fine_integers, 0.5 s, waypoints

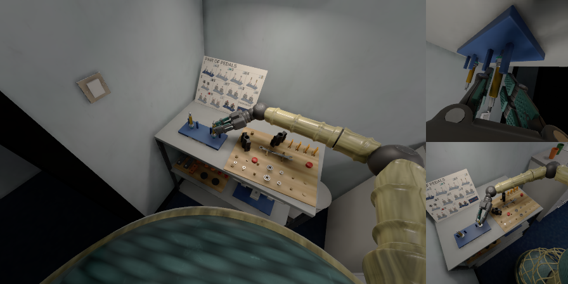R 707 143 94, -29 86 -42, -95 -33 0, 26. Camera 125 19 684, 62 16 -76, 25 -97 0
70702,14262,9354,-18094,12880,11551,2569

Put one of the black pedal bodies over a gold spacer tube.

70991,13148,10754,-18159,13005,11564,2573
